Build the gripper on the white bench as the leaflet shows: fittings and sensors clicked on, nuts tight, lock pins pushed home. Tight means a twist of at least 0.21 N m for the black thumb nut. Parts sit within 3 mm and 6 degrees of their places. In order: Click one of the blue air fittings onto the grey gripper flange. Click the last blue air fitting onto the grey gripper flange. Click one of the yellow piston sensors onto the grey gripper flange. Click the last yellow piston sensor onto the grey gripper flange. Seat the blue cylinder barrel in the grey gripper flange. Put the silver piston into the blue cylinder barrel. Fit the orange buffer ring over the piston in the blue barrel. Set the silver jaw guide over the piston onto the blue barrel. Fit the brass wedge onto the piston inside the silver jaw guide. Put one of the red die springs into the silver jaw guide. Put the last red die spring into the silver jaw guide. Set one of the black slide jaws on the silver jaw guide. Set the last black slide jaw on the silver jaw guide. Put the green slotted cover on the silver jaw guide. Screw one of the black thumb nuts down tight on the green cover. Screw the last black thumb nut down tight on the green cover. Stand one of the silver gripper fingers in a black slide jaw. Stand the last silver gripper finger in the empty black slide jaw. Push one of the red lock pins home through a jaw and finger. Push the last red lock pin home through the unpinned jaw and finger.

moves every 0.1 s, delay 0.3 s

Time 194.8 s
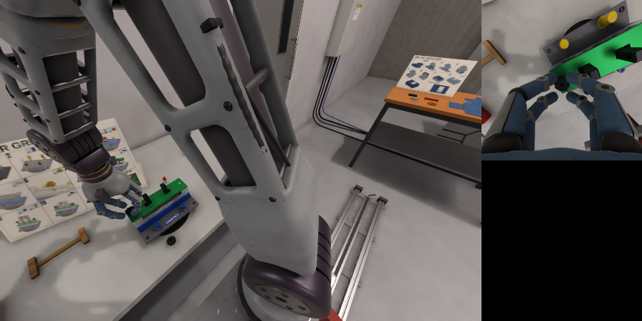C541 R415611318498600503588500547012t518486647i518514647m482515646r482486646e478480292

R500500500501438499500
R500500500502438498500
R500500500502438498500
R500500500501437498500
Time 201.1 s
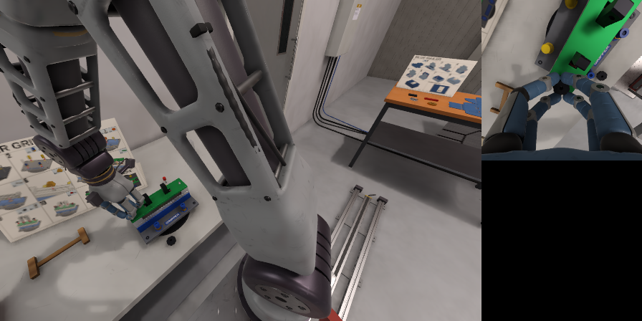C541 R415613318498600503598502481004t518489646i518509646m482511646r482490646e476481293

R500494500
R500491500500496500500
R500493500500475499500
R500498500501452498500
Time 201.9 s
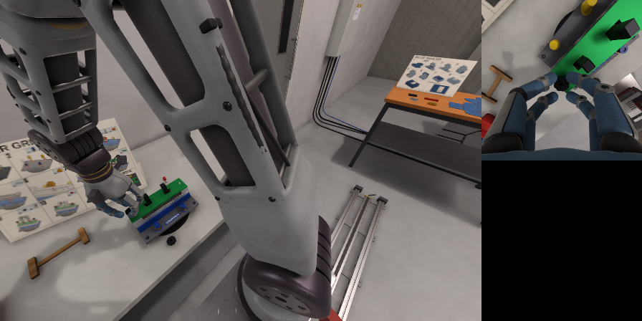C541 R415611318498600503599501516013t518486647i518515647m482514647r482486647e478480293

R500500500502438498500
R500500500502438498500
R500500500501438498500
R500500501501438498500
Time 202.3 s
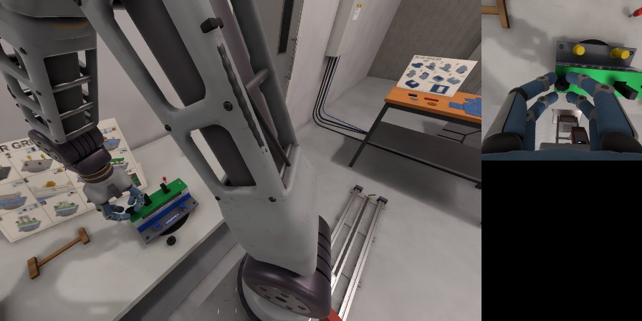C541 R415611318498600503550499587013t518486647i518515647m482514647r482486647e478480293

R500500500501438498500
R500500500501437498500
R500500500501437498500
R500500500501438498500
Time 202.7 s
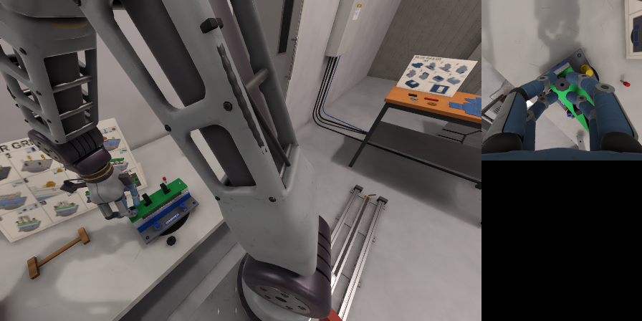C541 R415611318498600503463497593013t518486647i518515647m482514647r482486647e478480292

R500500500501438498500
R500500500502438498500
R500500500502438498500
R500500500501438498500
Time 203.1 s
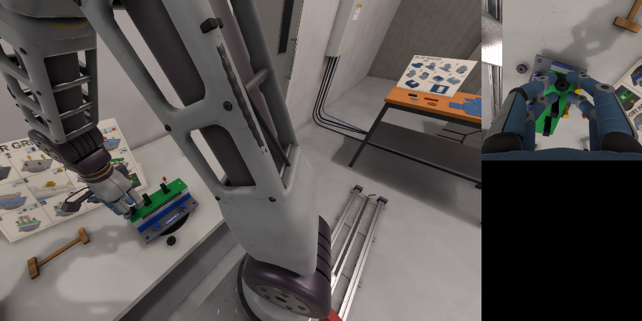C541 R415611318498600503404498529013t518486647i518515647m482514647r482486647e478480293

R500500500501438498500
R500500500501438498500
R500500500501437498500
R500500500501437498500
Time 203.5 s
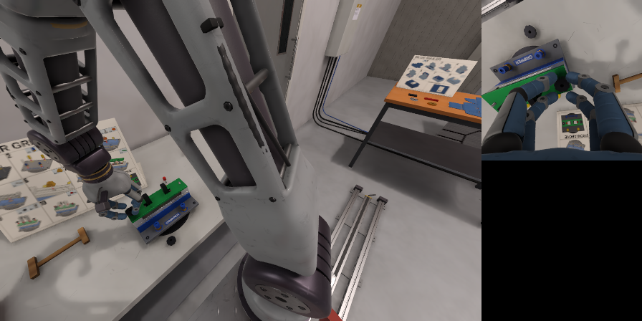C541 R415611318498600503418500443013t518486647i518515647m482514647r482486647e478480292

R500500500502438498500
R500500500502438498500
R500500500501438498500
R500501500501442498500t500503500i500498500m500497500r500502500
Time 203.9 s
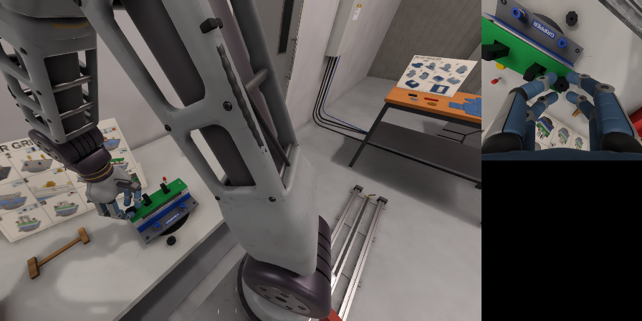C541 R415611318498600503493502400013t518486647i518515647m482514647r482486647e478480293

R500505500501463499500t500506500i500494500m500494500r500505500
R501509500500485500500r500505500
R501507500t500506500i500494500m500494500r500505500
R500503500500504500500t500505500i500494500m500494500r500503500
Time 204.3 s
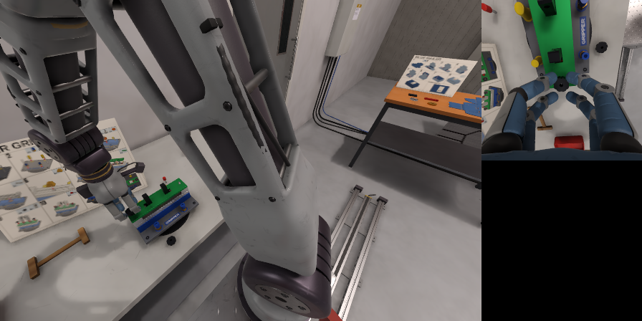C541 R415611318498600503572503431012t518486647i518514647m482514647r482486647e478480293

R500500500500525501500t500503498i500497498m500496498r500504498
R500500500499548501500t500506497i500492496m500491496r500509496
R500500500499560502500t500511495i500486493m500485493r500515494
R500500500499562502500t500512495i500485494m500485493r500515494
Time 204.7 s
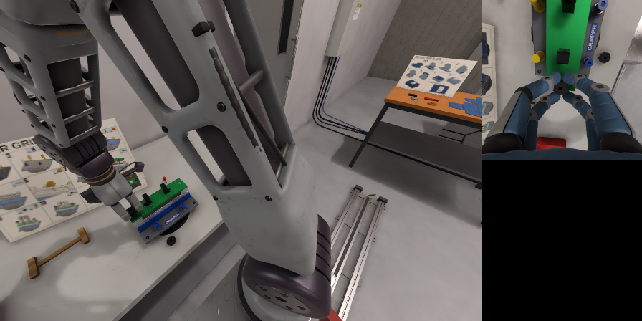C541 R415613318498600503580503440000t519493647i518508647m482509648r482490647e477481293

R501500500498562502500t500512495i500484493m500485493r500515494
R501500500498563502500t499513494i500484492r500515492
R501500500499563502500m500486493r500514493
R502500500499563502500
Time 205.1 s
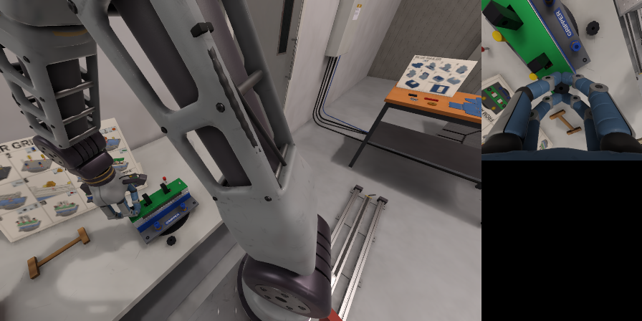C541 R415613318498600503515504401000t519494647i518506646m482503646r482495646e476481293

R502500500498562502500
R501499499498562502500
R501499499498563502500
R501499499499563502500
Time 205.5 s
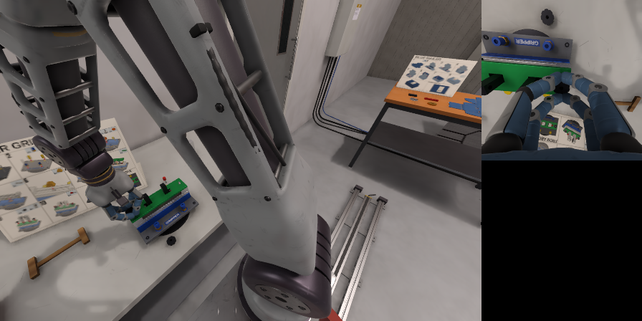C541 R415614318498600503432501427000t519497646i518503645m482503646r482497645e476481293

R501499499499563502500m500485492
R501499499498562502500
R501499499498562502500
R501499500499562502500
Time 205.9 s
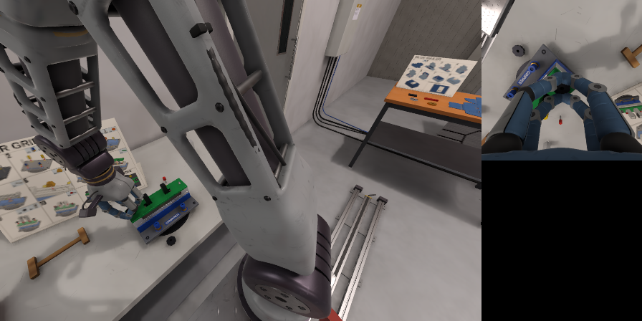C541 R415614318498600503400498507000t519498646i518503645m482503646r482498645e476481293

R501499500499563502500
R501499499498563502500
R501499499498563502500
R501499500499562502500
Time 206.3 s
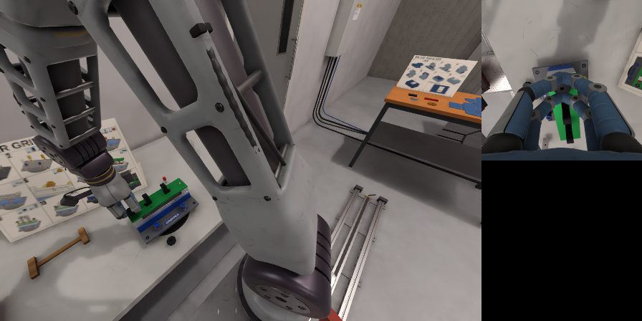C541 R415614318498600503443496582000t519498645i518504645m482504646r482498645e476481293

R501499500499562502500
R501499499499563502500i500485493
R501499499499563502500
R501499499499562502500
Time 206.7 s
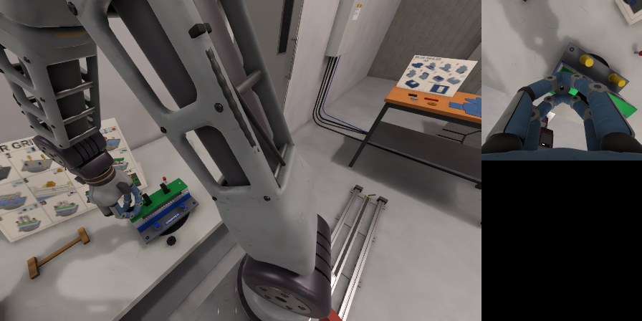C541 R415614318498600503529498596000t519498646i518504645m482503645r482497645e476481293

R501499499499562502500t499510495
R501499499499558502500
R501499500499538502500m500486493
R500499500500515501500t499510495i500487493m500487494r500513494
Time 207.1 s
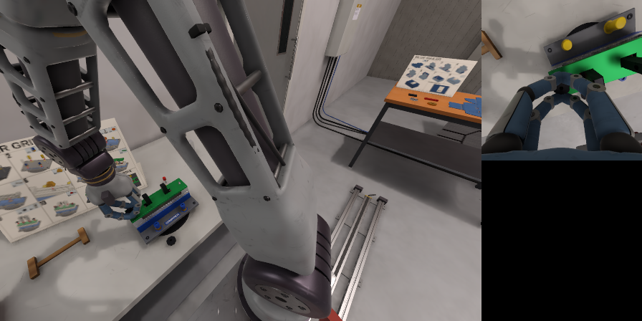C541 R415614318499600503593500536000t519497646i518503646m482503645r482497645e476481293

Ri500488493m500488494r500512494
Rt499508496i500491495m500491495r500510495
Rm500490495
Rt499503498i500495497m500495497r500505497
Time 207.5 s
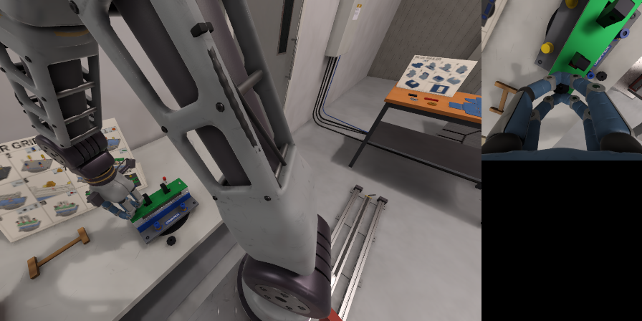C541 R415614318498600503598503481000t520496646i518502646m482502645r482496645e476481293

Rt499495500i500504500m500504500r500496500
Rt499490500i500510501m500511501r500490501
Rt499489500i500511501m500512501r500490501
Rt499491501i500511501m500512502r500489502
Rt499496501m500505501r500494501
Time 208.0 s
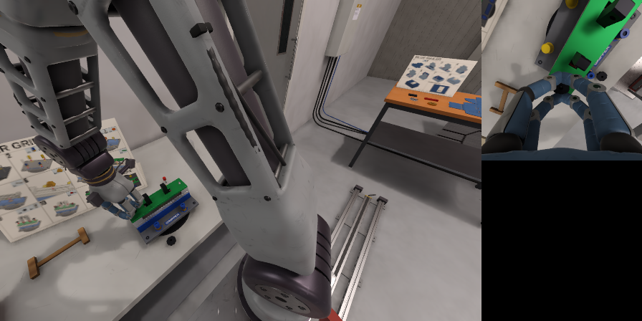C541 R415614318498600503598502482000t520496646i518503646m482503645r482496645e476481293

Rt500500501i500502500r500498500
Ri500499500m500499500r500501500
R500496500
R500491500500496500500
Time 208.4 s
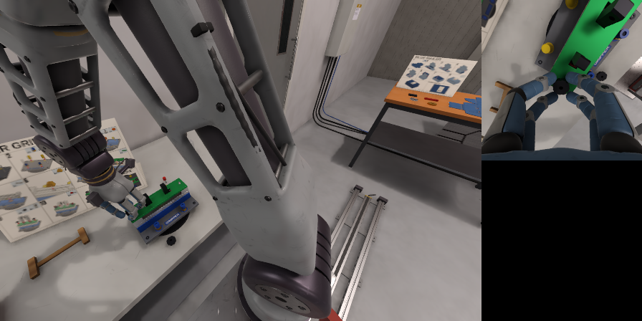C541 R415613318498600503598503482014t518484647i518515646m482515647r482485647e476481293

R500492500500475499500
R501498500501453498500
R500501500501441498500
R500500499501438498500
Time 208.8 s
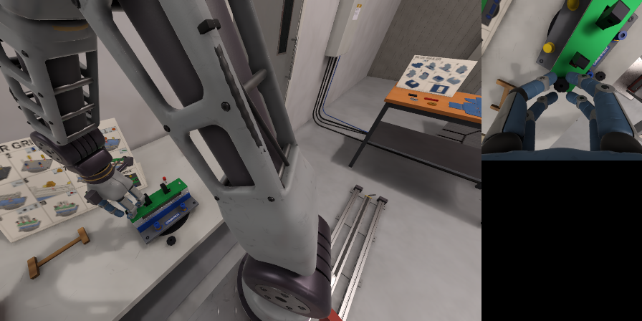C541 R415611318498600503599503487012t519486647i518514646m482514647r482486647e478480293

R500500500501437498500
R501500500502438498500
R500500500502438498500
R500500500501438498500
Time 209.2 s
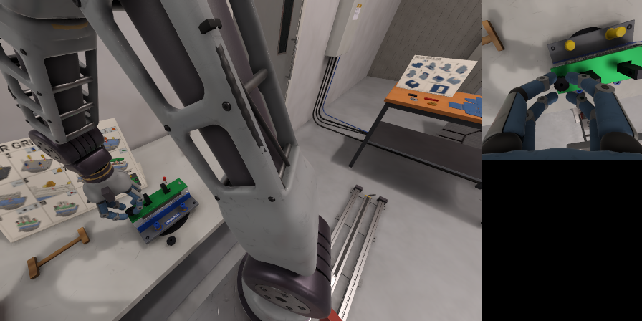C541 R415611318498600503576499566012t519486647i518514646m482514647r482486647e478480293

R500500500501438498500
R500500500501438498500
R500500500501437498500
R500500500501437498500
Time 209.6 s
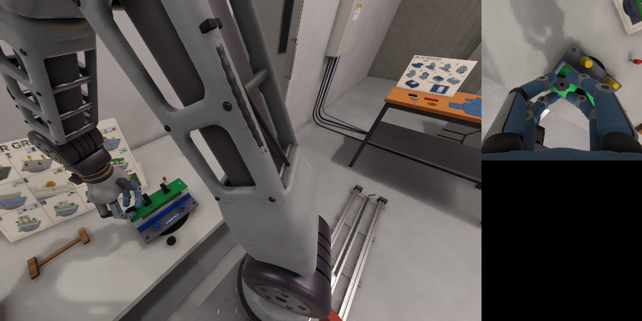C541 R415611318498600503496497600012t519486647i518514646m482514647r482486647e478480292

R500500500501438498500
R500500500501438498500
R500500500501438498500
R500500500501438498500
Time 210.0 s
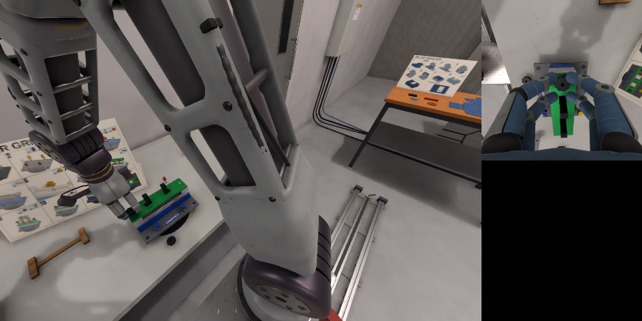C541 R415611318498600503419497559012t519486647i518514646m482514647r482486647e478480293

R500500500501438498500
R500500500501438498500
R500500500502438498500
R500500500502438498500
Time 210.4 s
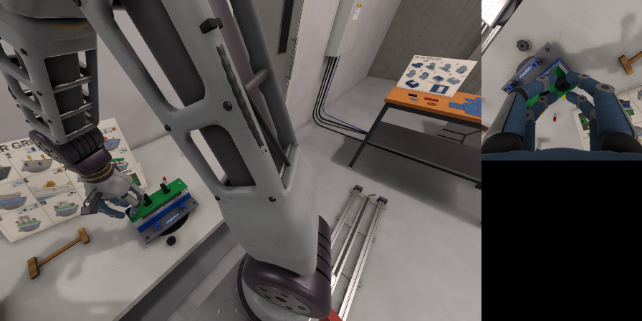C541 R415611318498600503404499474012t519486647i518514646m482514647r482486647e478480293

R500500500501437498500
R500500500501437498500
R500500500501438498500
R500500500501438498500
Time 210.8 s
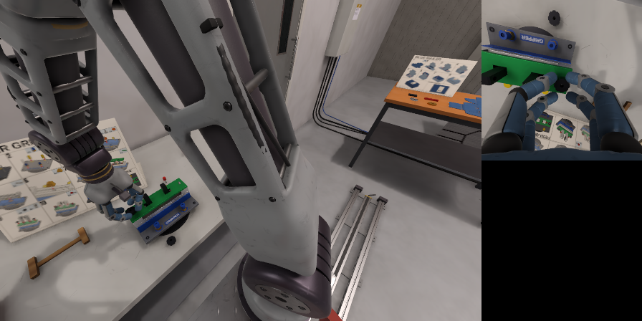C541 R415611318498600503460502408012t519486647i518514646m482514647r482486647e478480292

R500500500501438498500
R500501500501442499500t500503499i500499500m500498500r500502500
R500505500501463499500t500506499i500495500m500495500r500505500
R500509500501485500500r500505500
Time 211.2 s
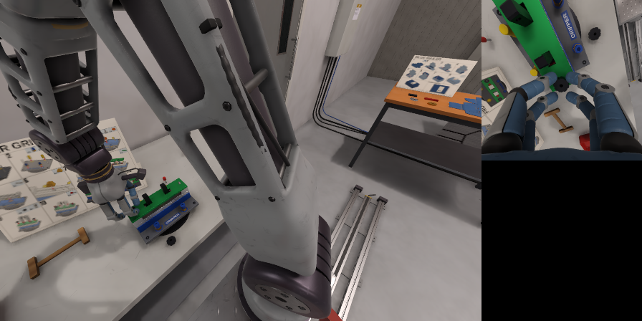C541 R415611318498600503547503412012t519486647i518514646m482514647r482486647e478480293

R500507500t500505500i500495500m500495500r500505500
R501502500500504500500t500504500i500495500m500495500r500501500
R500500500499525501500t500504500i500495500m500495500
R500501500499548501500t500502500i500497500m500499499r500502499
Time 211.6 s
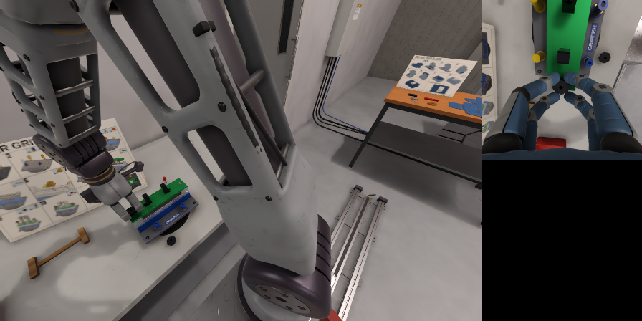C541 R415613318498600503581503441003t519491646i518510647m482510647r482489647e477481293

R500500500499560502500t500504498i500495497m500493497r500508497
R500500500499562502500t500509496i500487494m500486494r500515494
R501500500498562502500t500512494i500483491m500482492r500518492
R501500500498562502500
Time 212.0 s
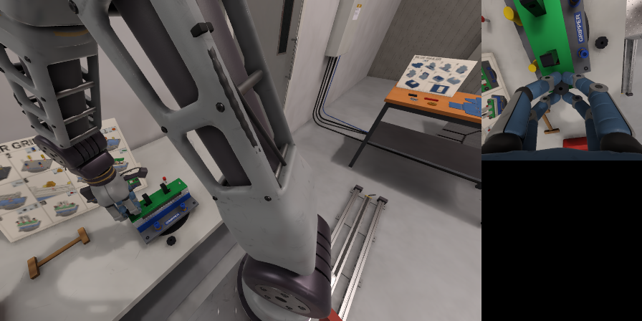C541 R415614318498600503547503412000t519493647i518507647m482508647r482491646e476481293

R501500500499563502500
R501500500499563501500m500484492
R501500500498562502500
R502500500498562502500
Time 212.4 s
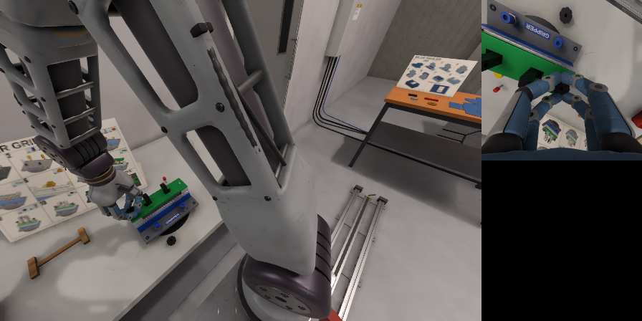C541 R415614318498600503460502408000t519494646i518505646m482506646r482494646e476481293

R502500500498562502500
R501500499498563502500
R501500499499563502500
R501500499499562501500t499511495
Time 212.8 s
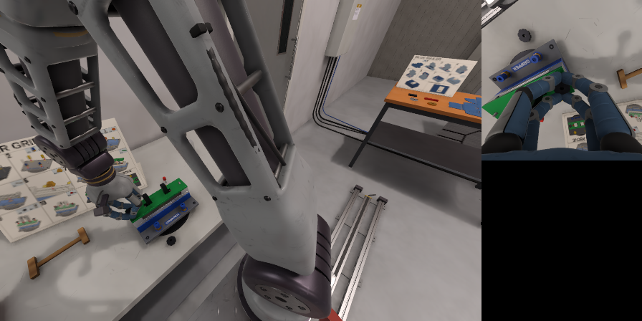C541 R415614318498600503403499474000t519494646i518505646m482506646r482495646e476481293

R501500499498562502500
R501500500498562502500
R501500500499562502500
R501500500499563502500
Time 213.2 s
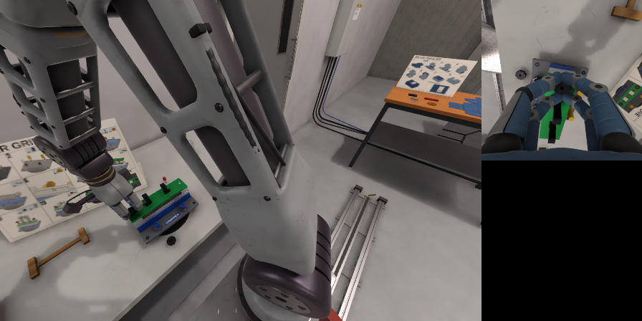C541 R415614318498600503419497559000t519495646i518505646m482506646r482495646e476481293

R502500499498563502500
R502500499498562502500
R502500499498562502500
R502500499499562502500
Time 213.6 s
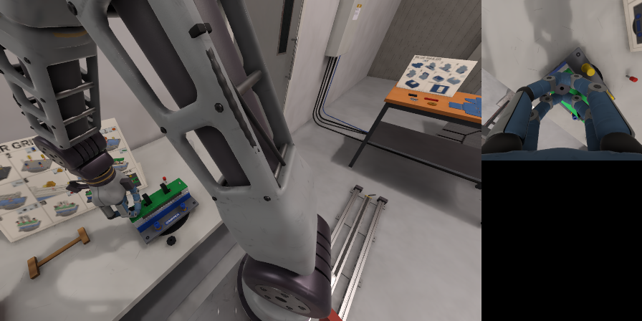C541 R415614318498600503497497600000t519496646i518503645m482506646r482495646e476481293

R502500499499563501500
R501500499498563501500i500488494
R501500499498562502500
R501500499499558502500
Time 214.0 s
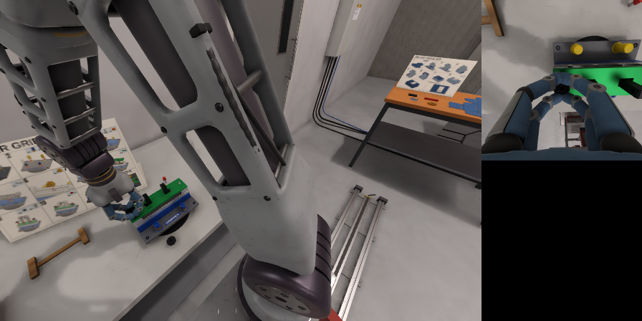C541 R415614318498600503576500565000t519495646i518502645m482506646r482495646e476481293

R501500499500538501500
hold
Rt499509495i500490495m500489494r500511495
Rt499510495i500489494m500487493r500512494
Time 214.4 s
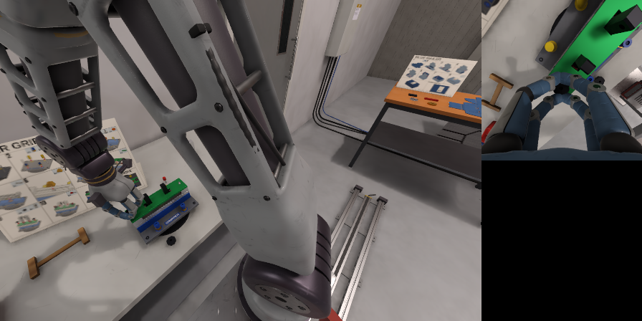C541 R415614318498600503599502487000t519495646i518502645m482503645r482497645e476481293

Rt499509496i500492496m500490495r500510496
Rt499504497i500496497m500495497r500505497
Rt499497499i500505500m500504500r500496500
Rt499491500i500511502m500510501r500490501
Rt499491501i500512502m500511501r500490501
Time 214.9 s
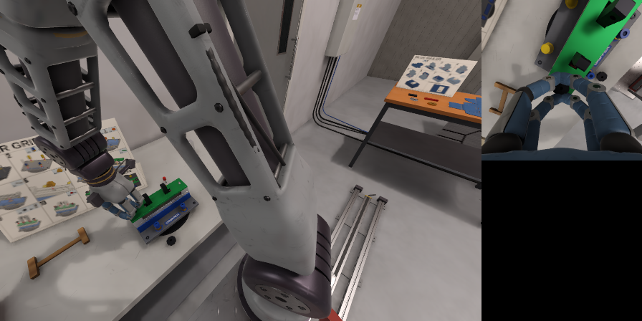C541 R415614318498600503598502482000t519495646i518502645m482503645r482497645e476481293

Rt499492502i500512503m500510502r500490502
Rt500496501m500504501r500494501
Rt500499500i500502500r500498500
R500499500t500501500i500499500r500501500
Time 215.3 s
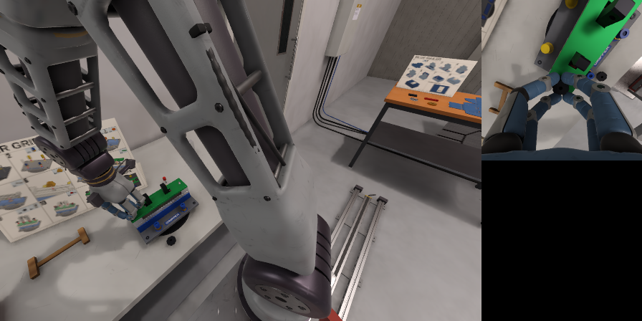C541 R415614318498600503598502482005t518488646i518510646m482510646r482490646e476481293

R500495500
R500491500500496500500t500501500
R500493500500476499500
R500497500501453498500
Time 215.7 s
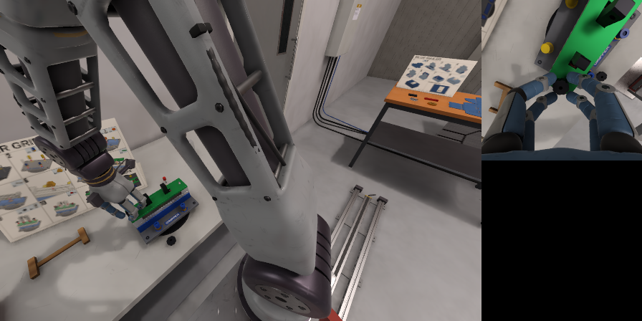C541 R415614318498600503598502482014t518485647i518515647m482515647r482485646e476481293

R500500500501440498500
R500500500501438498500
R500500500501438498500
R500500500501438498500
